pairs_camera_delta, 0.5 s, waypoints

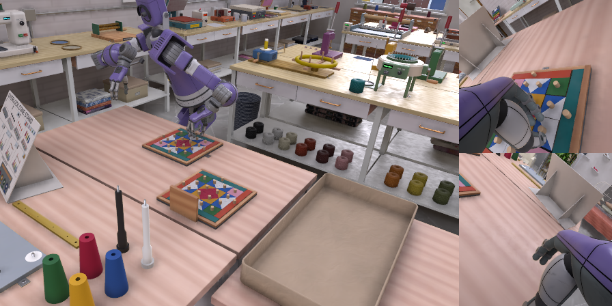R -549 -295 1906, -7 89 46, -36 41 -84, 77, tips 15 1 125, 24 93 125, 7 93 125, -10 41 65. L -147 -86 1731, -5 89 45, 98 -4 19, 17, tips 14 -30 124, 24 -61 126, 7 -62 125, -10 -40 65. Base. Camera 777, 7 -88 -46

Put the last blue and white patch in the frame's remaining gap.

R: grip=+1 thumb thumb_x=+0 thumb_y=-1 thumb_z=+0 index index_x=+0 index_y=+1 index_z=+0 middle middle_x=+0 middle_y=+1 middle_z=+0 ring ring_x=+0 ring_y=+0 ring_z=+0 | L: position x=+33 y=-22 z=-25 rotation rx=+0.8 ry=-11.0 rz=-5.7 grip=+60 thumb thumb_x=+1 thumb_y=+30 thumb_z=+0 index index_x=+0 index_y=-32 index_z=+0 middle middle_x=-1 middle_y=-31 middle_z=+1 ring ring_x=+0 ring_y=+0 ring_z=+1 | base forward=+0 left=+0 turn_left=+0.0
